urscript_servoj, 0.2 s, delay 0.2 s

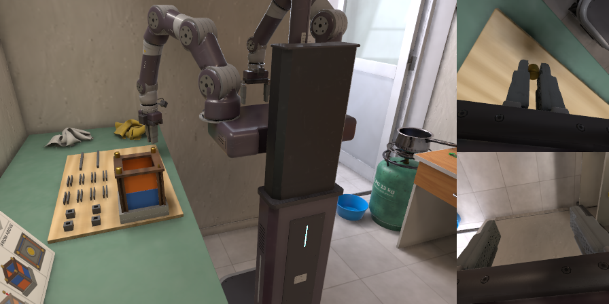R joints -24 2 30 111 0 37 24, 345 -62 213, 0 0 -100, 0 100 0, 94. L joints 29 33 31 93 0 22 91, 395 372 69, 0 0 -100, -87 -50 0, 15. Torso joints 777. Base. Camera -858 496 563, 86 -31 -41, -34 -94 1
servoj([-0.4181, 0.0407, 0.5267, 1.9364, -0.0007, 0.6392, 0.4186]) # right
rq_move(0) # right
servoj([0.5017, 0.5740, 0.5456, 1.6317, 0.0055, 0.3849, 1.5844]) # left
rq_move(215) # left
set_torso([0.777])
set_base([0.000, 0.000, 0.0000])

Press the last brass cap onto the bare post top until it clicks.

servoj([-0.4175, 0.0416, 0.5266, 1.9355, -0.0005, 0.6389, 0.4178]) # right
servoj([0.6418, 0.3021, 0.5872, 1.8960, 0.0022, 0.3585, 1.4480]) # left
rq_move(255) # left
set_base([0.000, 0.000, -0.0001])
